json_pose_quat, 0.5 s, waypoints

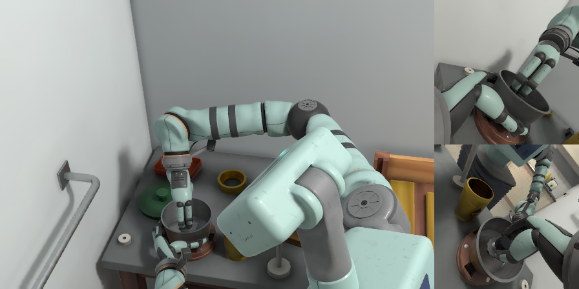R 533 -261 74, -1 -1 -100, -51 86 0, 30, tips 13 18 104, 18 61 105, 4 61 105. L 531 -247 46, -8 -98 -17, -100 8 0, 81, tips 13 13 101, 18 -98 99, 3 -96 102. Base. Camera -81 553 1072, 42 -66 -62, -86 -50 -5
{"right": {"position": [0.533, -0.261, 0.074], "rotation": [0.003, 0.266, -0.964, 0.003], "gripper": 0.030, "thumb": [0.013, 0.018, 0.104], "index": [0.018, 0.061, 0.105], "middle": [0.004, 0.061, 0.105]}, "left": {"position": [0.531, -0.247, 0.046], "rotation": [0.474, 0.520, -0.563, 0.435], "gripper": 0.081, "thumb": [0.013, 0.013, 0.101], "index": [0.018, -0.098, 0.099], "middle": [0.003, -0.096, 0.102]}, "base": [0.000, 0.000, 0.000]}

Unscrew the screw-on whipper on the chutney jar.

{"right": {"position": [0.532, -0.260, 0.076], "rotation": [-0.001, -0.223, -0.975, -0.002], "gripper": 0.023, "thumb": [0.013, 0.022, 0.104], "index": [0.017, 0.057, 0.105], "middle": [0.004, 0.057, 0.105]}, "left": {"thumb": [0.013, 0.011, 0.101], "index": [0.018, -0.096, 0.100], "middle": [0.004, -0.094, 0.102]}}
